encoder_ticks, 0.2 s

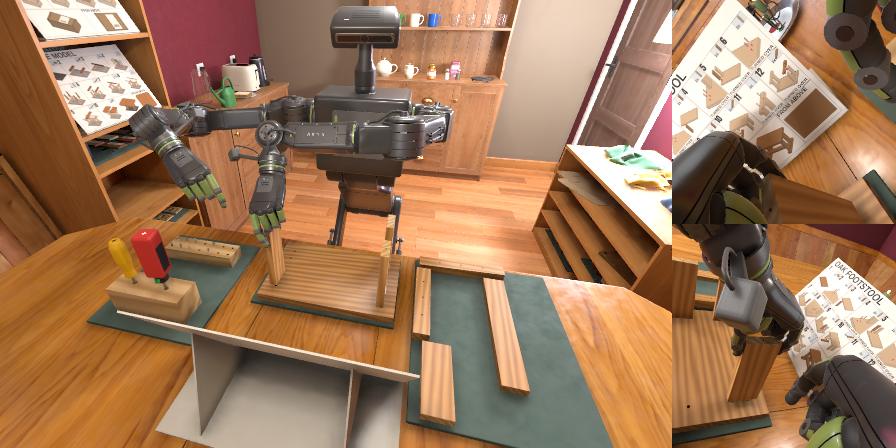R joints 83 71 -68 93 123 -76 -27, 449 -291 1008, -17 25 -95, 59 80 11, 45, tips 15 6 121, 15 89 123, 7 43 74, -10 40 66, -21 39 59. L joints 100 -11 -93 77 63 -94 84, 487 -135 955, 1 16 -99, -100 -1 -1, 36, tips 14 -12 125, 15 -81 126, 6 -45 63, -10 -43 56, -22 -41 51. Torso joints 350. Base. Camera 1055 164 1397, -81 -20 -56, -24 97 0
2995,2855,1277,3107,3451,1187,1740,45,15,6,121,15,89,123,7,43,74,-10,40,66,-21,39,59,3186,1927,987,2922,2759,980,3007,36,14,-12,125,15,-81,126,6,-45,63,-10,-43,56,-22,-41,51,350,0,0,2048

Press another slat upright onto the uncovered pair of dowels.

2994,2848,1277,3122,3443,1199,1758,46,15,6,121,15,89,123,7,43,74,-10,40,65,-21,39,59,3189,1927,991,2922,2762,977,3004,22,14,-14,125,15,-79,126,6,-45,64,-10,-43,56,-22,-41,51,349,0,0,2048
